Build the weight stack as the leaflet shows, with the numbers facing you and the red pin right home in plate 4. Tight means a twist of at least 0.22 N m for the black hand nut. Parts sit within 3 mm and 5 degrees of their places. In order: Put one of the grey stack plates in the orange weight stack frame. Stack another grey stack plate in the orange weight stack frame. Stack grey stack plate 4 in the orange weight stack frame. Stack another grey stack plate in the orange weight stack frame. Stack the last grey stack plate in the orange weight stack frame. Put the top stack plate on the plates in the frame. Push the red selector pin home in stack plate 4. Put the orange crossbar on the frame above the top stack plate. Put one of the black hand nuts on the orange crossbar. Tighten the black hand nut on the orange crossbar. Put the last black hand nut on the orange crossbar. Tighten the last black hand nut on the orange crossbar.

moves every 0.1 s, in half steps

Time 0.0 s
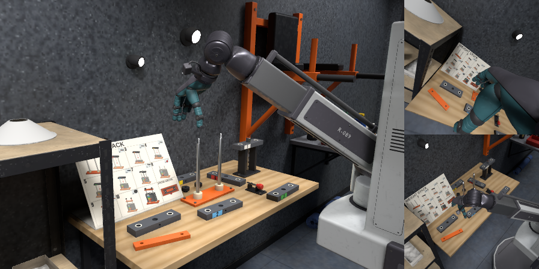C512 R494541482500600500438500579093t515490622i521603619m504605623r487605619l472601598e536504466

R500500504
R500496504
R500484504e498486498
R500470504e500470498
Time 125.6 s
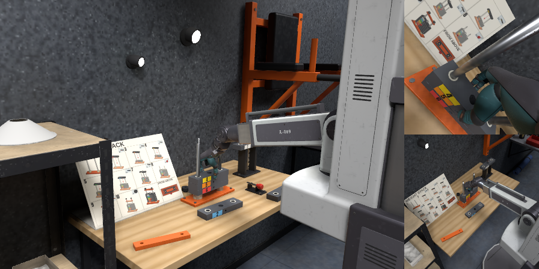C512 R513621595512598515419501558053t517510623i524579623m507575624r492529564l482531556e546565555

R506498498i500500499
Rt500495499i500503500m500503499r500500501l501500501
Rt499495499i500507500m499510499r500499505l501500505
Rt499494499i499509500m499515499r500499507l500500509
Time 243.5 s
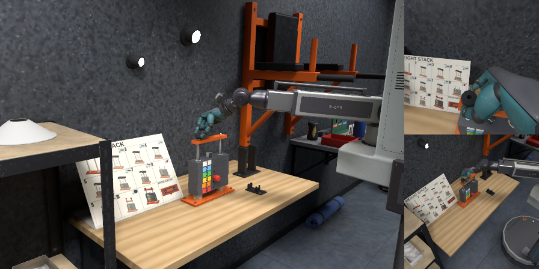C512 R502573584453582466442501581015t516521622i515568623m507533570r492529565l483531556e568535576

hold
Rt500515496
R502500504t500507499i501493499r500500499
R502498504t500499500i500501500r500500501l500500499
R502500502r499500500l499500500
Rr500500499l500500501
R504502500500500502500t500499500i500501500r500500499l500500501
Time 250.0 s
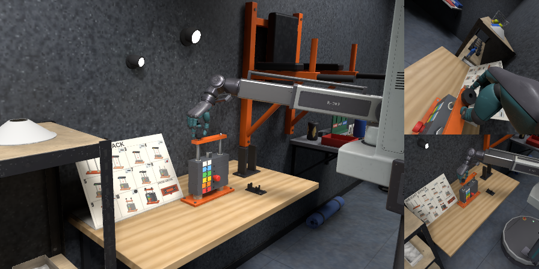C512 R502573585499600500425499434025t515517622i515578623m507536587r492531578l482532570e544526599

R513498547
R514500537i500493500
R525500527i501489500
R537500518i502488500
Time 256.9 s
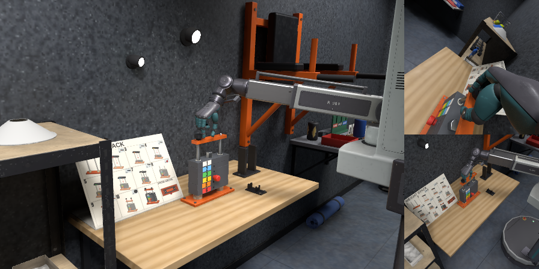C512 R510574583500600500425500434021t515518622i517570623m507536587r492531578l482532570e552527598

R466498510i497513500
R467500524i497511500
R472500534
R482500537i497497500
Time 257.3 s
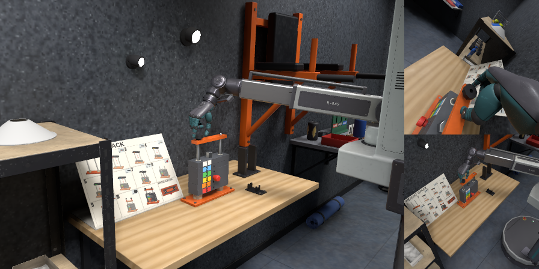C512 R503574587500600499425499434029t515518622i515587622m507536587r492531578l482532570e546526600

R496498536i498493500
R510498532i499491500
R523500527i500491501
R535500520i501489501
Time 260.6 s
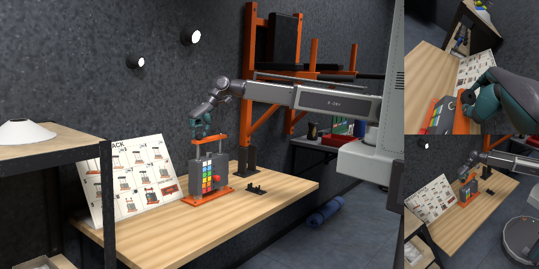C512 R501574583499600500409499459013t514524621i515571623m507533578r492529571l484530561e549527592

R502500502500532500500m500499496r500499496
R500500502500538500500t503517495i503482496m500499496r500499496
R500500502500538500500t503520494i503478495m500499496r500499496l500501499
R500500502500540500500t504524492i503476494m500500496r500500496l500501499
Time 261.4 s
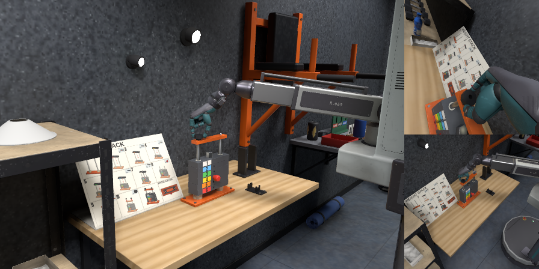C512 R501574583499600499401500515012t511524621i515569623m507532570r492528565l483531557e554527580

R500500504500540500500m500500499
R500500504500540500500
R500500504500538500500
R502500502500528500500t511532487i505470490r499501498
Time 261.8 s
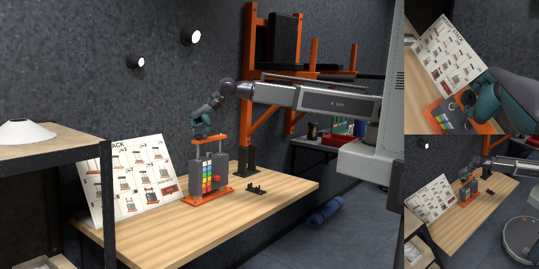C512 R501574583499600499409499542011t509524621i515569623m507532570r492528564l483531557e553527573

R502500502502520500500
R500500502500516500500
R498500498500512498500t511531488i498469489
R498500496500512498500t512531487
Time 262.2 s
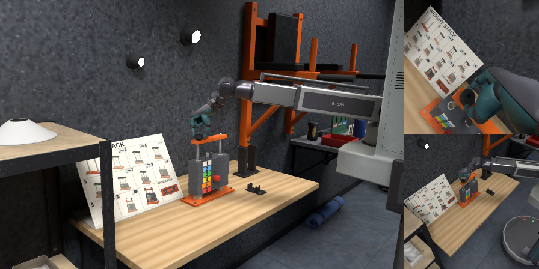C512 R501574584499600500414500552011t510524621i519568623m507532570r492529564l483531556e552527570

R498500498500514500500
R502500502500524500500t515532486i504471490
R502498504500498500500
hold
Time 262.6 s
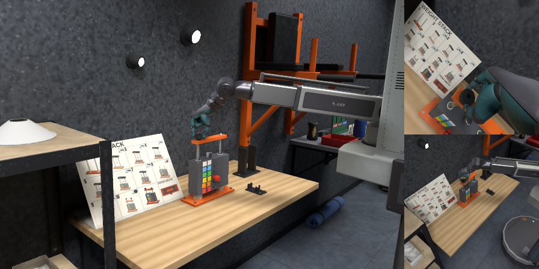C512 R502574585499600501416499555011t515524621i527568623m507532570r492529564l483531556e552527569

Rt512532487i495468488
Rt509532487i493467487
hold
Rt513532486i500469489
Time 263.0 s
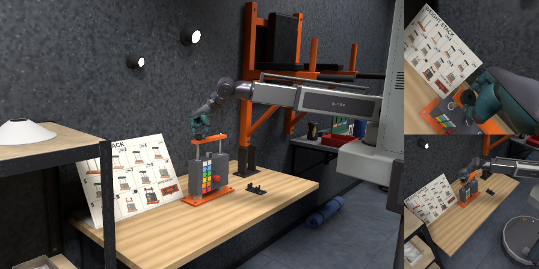C512 R501574584500600501416499554011t513524621i518568623m507532570r492529564l483531556e552527569

R498500500498502500500i502471490
R500498500498512500500
R498498500500522500500
R496500496500518502500t512532486i496467487
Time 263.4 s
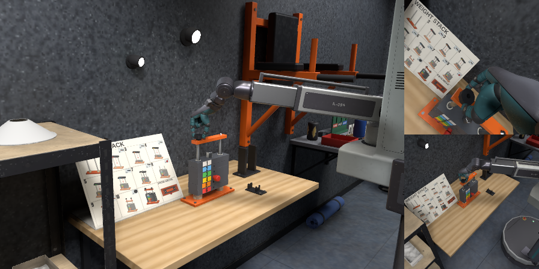C512 R502574584500600501422499563011t516524622i527567623m507532570r492529564l483531556e551527568

hold
Rt514533486
Rt514532486i501471490
R500498502t511527490i502477493r500500499
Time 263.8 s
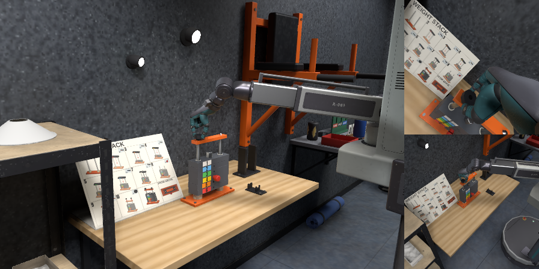C512 R501574583499600500422499563012t517524622i515568622m507532570r492529564l483531556e551527567

R500496502t504511497i501491498l500500501
Rt499500500i502500500r499500500l499500500
R500494504t499499500i502500500r499500500l501500500
Ri501500500r500500499l501500500
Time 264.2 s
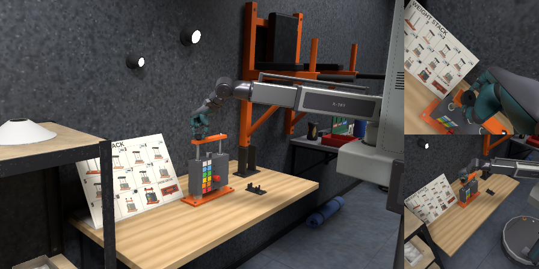C512 R501573583499600500423499563015t515521622i517570623m507532570r491529564l483531556e551527567

R502494502t500500499i501500500r501500500l501500500
R500490502t500498499i500502500
R498476508500494498500t500493499i500507500m500500505r500500503l500500503
R495464514500486498500t500491500i499512500m500501510r499501505l500500504
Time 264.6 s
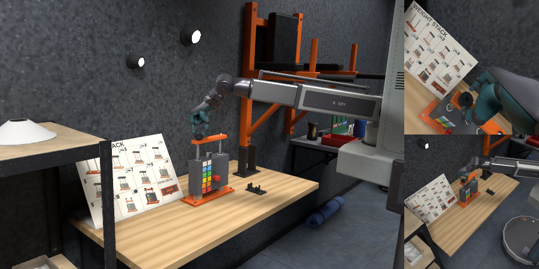C512 R501570584500600501421499561021t515517621i517575623m507532572r492529566l483531557e550524567

R490468531498468500500t500490501i499514500m500501511r499501505l499500507
R483482549498450502500t500493501i499510500m499503510l500501510
R483502563500438500500m499503508r500501503l500500506
R488520569500436500500i499500500r500501503l500501503
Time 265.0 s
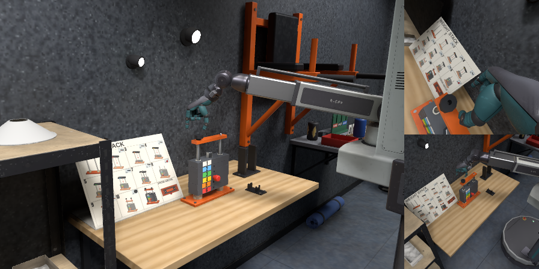C512 R498568594500600500404500527037t515509622i516587623m506535585r492530572l482531565e550521582

R496538574498436502500r500501503l500501502
R504552578498436502500r500501503l500501502
R512562581500436500500r500501503l500501502
R518570579500436500500m500501501l500501502
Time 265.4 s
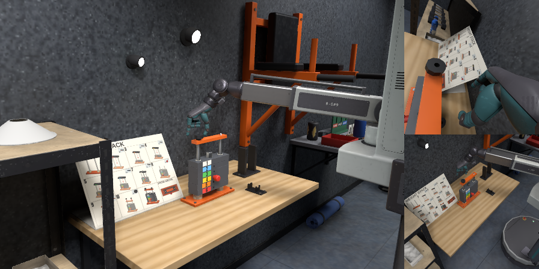C512 R499580611500600500402500479037t515509622i515586623m506536586r492531576l482532567e549529607

R522580573498436500500r500500502l500500504
R521584561500436500500
R516592535500438502500l500500501
R511598509500442500500l501500501
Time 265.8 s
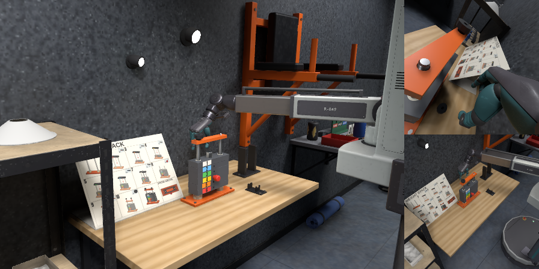C512 R503599620499600499423499437038t515509622i515586623m506536587r492531578l481532570e545545628

R505606490500452500500
R501610478500468500500
R499610478500482500500
R497600486500492500500
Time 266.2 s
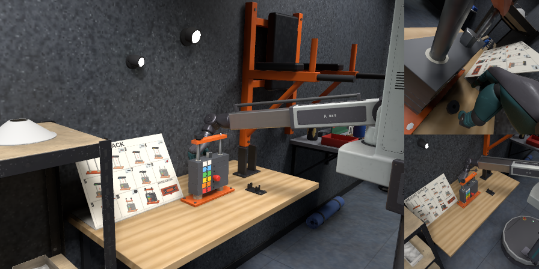C512 R503623616499600499438499422038t515509622i515586623m506537587r492531578l482532571e539566630

R500582494500496500500
R500560498
R500530500
R502510502
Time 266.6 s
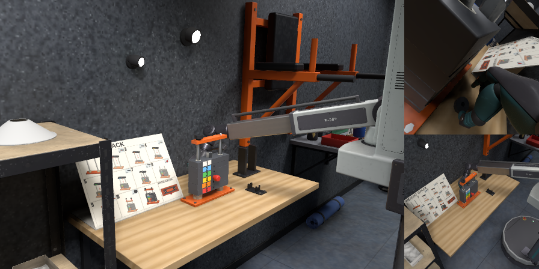C512 R503634615500600499439499421038t515509622i515586623m506537587r492531578l482532571e538578629

hold
hold
hold
hold
R502508508t500501500i500498500
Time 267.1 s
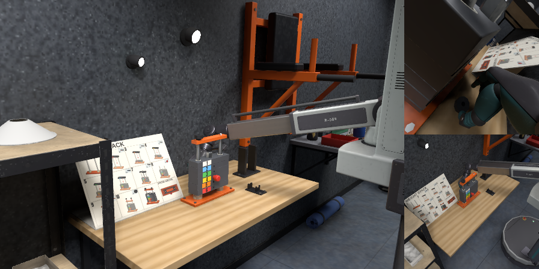C512 R503634616500600499439499421038t515509622i515586623m506537587r492531578l482532571e538578629

R507518514502502500500t500504500i500494500
R507526512i500495500
R502528508i500494500
R500524504t500502500i500493500
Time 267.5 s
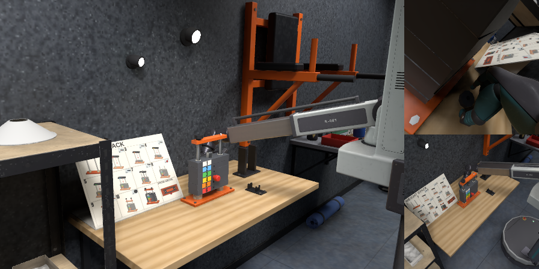C512 R503640618500600500438500421030t515512622i515579623m506537587r492531578l482532571e539583630

R502514502
Rt500503500i500494500
Rt500504500
R500500502i500497500
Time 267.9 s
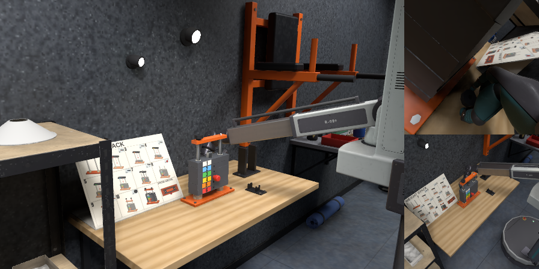C512 R504641618500600500438500421024t515516622i515572623m506537587r492531578l482532571e539584630

Rt500504500i500497500
Rt500504500
Ri500497500
Rt500505500i500497500
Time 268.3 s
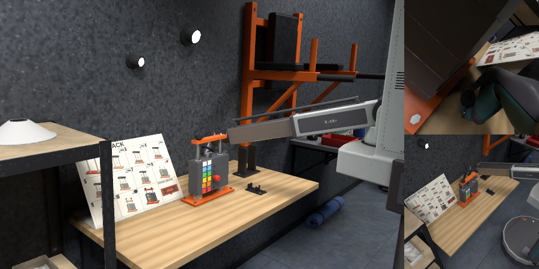C512 R504641618500600500438500421019t515519622i515570623m506537587r492531578l482532571e539585630

Rt500501500i500501500
Rt500507498i500495499m500499499r500500499l500500499
Rt500512497i501488498m500498496r500499496l501499497
Rt501515496i502484497l502499496
Rm500498496r500499496l502499496
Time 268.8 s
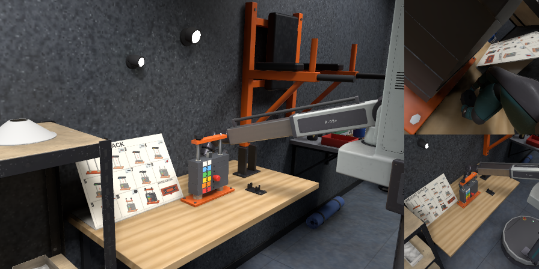C512 R504641618500600500438500421016t515521622i515569623m506535584r492531575l482531568e539585630

Rt501515496i502485497m500498496r500499496l502500496
Rm500498496r500499496l501499496
Rm501499496r500499496l501499496
R500496502m501499496r500499496l501499496
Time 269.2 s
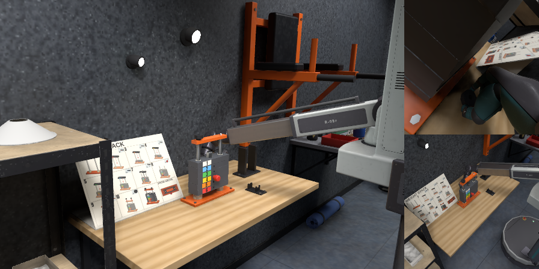C512 R504641618500600500438500421015t515522622i515569623m506533580r492530572l483530563e539585630

R500492502m500499496r500499496
R502488500t501514497m500499496r500499496l501500498
R502484500i502484497m500499496r500499496l500501498
R502472504500502498500m500499496r500500496
